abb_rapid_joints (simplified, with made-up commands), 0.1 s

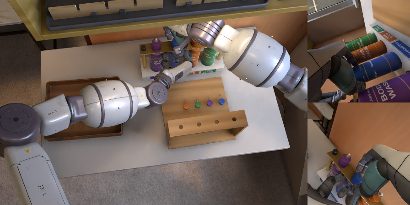R joints 95 36 -69 94 56 -70 33, 834 -77 225, 1 -2 -100, 92 38 0, 45, tips 21 25 153, 30 91 154, 6 91 154. L joints 110 28 -116 101 -24 -38 37, 833 -80 164, 96 0 -26, 0 100 0, 27, tips 21 -26 153, 22 -91 154, 8 -55 79. Torso joints 481. Base. Camera 263 77 1195, 33 -4 -94, -13 -99 0
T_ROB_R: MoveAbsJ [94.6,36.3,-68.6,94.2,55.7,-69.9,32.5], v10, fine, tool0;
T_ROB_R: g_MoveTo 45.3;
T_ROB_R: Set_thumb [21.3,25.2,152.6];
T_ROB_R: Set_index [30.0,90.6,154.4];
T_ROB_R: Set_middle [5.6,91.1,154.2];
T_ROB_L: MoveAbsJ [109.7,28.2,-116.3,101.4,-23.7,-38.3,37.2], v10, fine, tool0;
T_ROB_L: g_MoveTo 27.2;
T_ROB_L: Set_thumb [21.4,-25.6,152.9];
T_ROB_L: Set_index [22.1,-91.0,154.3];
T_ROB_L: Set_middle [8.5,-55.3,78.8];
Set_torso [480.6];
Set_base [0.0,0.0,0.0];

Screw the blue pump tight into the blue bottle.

T_ROB_R: MoveAbsJ [94.9,37.0,-67.8,88.6,73.0,-63.6,3.6], v300, fine, tool0;
T_ROB_R: g_MoveTo 45.2;
T_ROB_R: Set_thumb [20.9,25.6,152.6];
T_ROB_R: Set_index [30.1,91.1,154.4];
T_ROB_R: Set_middle [5.5,91.0,154.3];
T_ROB_L: MoveAbsJ [109.6,28.2,-116.3,101.3,-23.7,-38.2,37.2], v10, fine, tool0;
T_ROB_L: g_MoveTo 12.2;
T_ROB_L: Set_thumb [24.6,-61.4,142.2];
T_ROB_L: Set_index [27.8,-55.0,143.2];
T_ROB_L: Set_middle [8.5,-55.4,78.8];
Set_base [0.1,0.1,0.0];
